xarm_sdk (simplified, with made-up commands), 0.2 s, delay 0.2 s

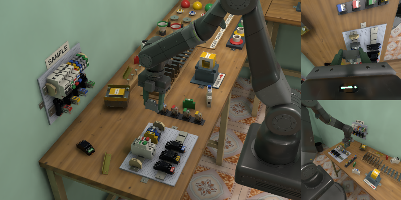R 514 22 139, 2 13 -99, -99 11 -1, 51. Base. Camera 62 1037 1058, 32 -71 -63, -92 -39 -3
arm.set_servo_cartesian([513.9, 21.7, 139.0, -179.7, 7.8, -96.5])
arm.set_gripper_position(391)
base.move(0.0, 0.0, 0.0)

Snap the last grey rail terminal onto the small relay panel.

arm.set_servo_cartesian([496.9, 36.1, 91.7, -180.1, 8.0, -90.6])
arm.set_gripper_position(315)
base.move(-0.1, 0.0, 0.0)
